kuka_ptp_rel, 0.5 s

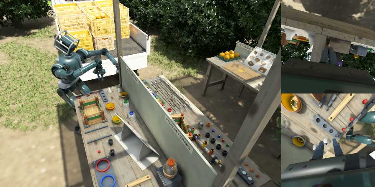R joints 105 27 -86 83 -77 103 142, 493 -112 236, 0 -1 -100, -99 -11 0, 30. L joints 72 65 -93 92 -29 18 -76, 575 242 57, 61 -67 -42, 73 68 -1, 5. Torso joints 342. Base. Camera 1465 -1506 1297, -27 75 -61, 94 34 0

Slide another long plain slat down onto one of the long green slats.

L: PTP_REL {A1 -0.86, A2 1.02, A3 0.78, A4 0.43, A5 0.37, A6 0.50, A7 -0.83}
L: GRIP(0.0)
